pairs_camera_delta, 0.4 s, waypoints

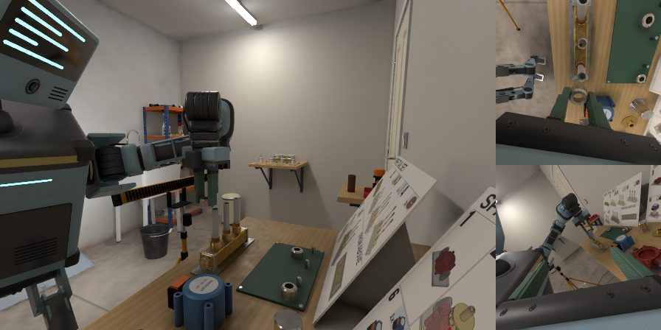R -421 16 245, 65 -2 76, 68 47 -57, 110. L -96 79 572, 0 99 12, 79 7 -61, 30. Camera 324, 0 -99 -13

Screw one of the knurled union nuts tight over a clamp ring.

R: position x=+1 y=+0 z=+0 | L: position x=+16 y=+12 z=+20 rotation rx=+7.6 ry=+1.0 rz=-6.0 grip=-9
